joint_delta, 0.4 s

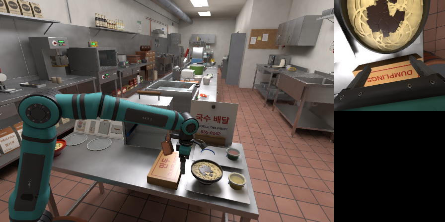R joints 72 13 94 0 72 -149, 289 -682 79, 1 0 -100, -98 22 0, 106. Base. Camera -412 -630 634, 93 5 -36, 6 -100 1

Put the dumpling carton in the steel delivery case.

R497504530496469519500 B500500500
